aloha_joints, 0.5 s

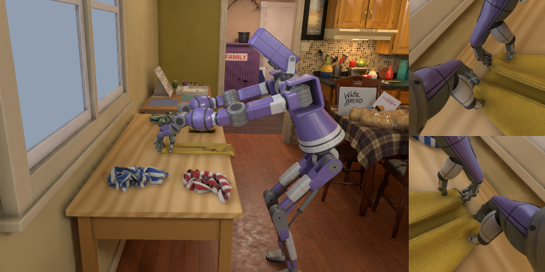R joints 99 5 -66 29 68 -44 -12, 737 -51 818, 5 0 -100, 87 50 4, 42, tips 14 18 124, 21 75 125, 4 75 125, -12 74 122. L joints 100 7 -70 30 71 -42 -11, 737 54 818, 6 0 -100, -86 50 -5, 42, tips 14 -17 124, 21 -74 126, 4 -75 125, -12 -74 122. Torso joints 392. Base. Camera 567 1794 1450, -2 -95 -30, -100 2 2
[1.744, 0.114, -1.224, 0.528, 1.240, -0.741, -0.198, 0.44, 0.014, -0.017, 0.124, 0.021, -0.074, 0.126, 0.004, -0.075, 0.125, -0.012, -0.074, 0.122, 1.734, 0.090, -1.153, 0.502, 1.181, -0.762, -0.211, 0.43, 0.014, 0.018, 0.124, 0.021, 0.075, 0.125, 0.004, 0.075, 0.125, -0.012, 0.074, 0.122, 0.392, 0.000, 0.000, 0.000]

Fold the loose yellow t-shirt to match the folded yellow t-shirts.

[1.728, 0.151, -1.236, 0.598, 1.216, -0.739, -0.151, 0.11, 0.016, -0.040, 0.120, 0.021, -0.061, 0.123, 0.004, -0.067, 0.123, -0.012, -0.066, 0.122, 1.716, 0.123, -1.162, 0.566, 1.159, -0.761, -0.170, 0.10, 0.017, 0.040, 0.120, 0.021, 0.060, 0.123, 0.004, 0.066, 0.123, -0.012, 0.065, 0.122, 0.392, 0.000, 0.000, 0.000]
